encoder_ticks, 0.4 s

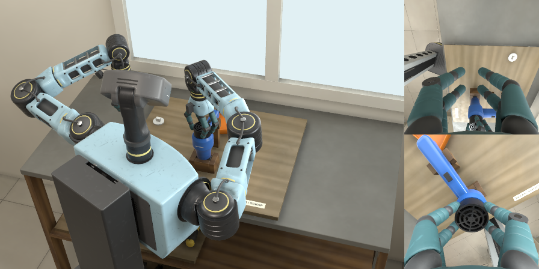R joints 96 -19 -91 52 -84 91 -9, 443 162 190, 0 0 -100, -17 -99 0, 38, tips 20 -27 130, 19 28 131, -19 28 131, -19 -27 131. L joints 114 97 -92 129 -78 109 58, 321 379 256, 0 0 -100, 91 41 0, 22, tips 19 19 131, 19 -19 131, -19 -19 131, -19 19 131. Torso joints 691. Base. Camera -607 -861 1444, 54 53 -66, 67 -74 -5
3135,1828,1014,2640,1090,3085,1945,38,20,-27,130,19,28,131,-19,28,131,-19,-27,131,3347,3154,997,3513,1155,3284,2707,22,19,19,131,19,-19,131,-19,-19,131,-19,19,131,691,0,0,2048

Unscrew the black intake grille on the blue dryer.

3129,1828,1025,2640,1080,3091,1313,23,19,-4,121,19,-9,114,-19,-9,113,-19,10,113,3347,3154,997,3513,1155,3284,2707,22,19,19,131,19,-19,132,-19,-19,132,-19,19,132,691,0,0,2048
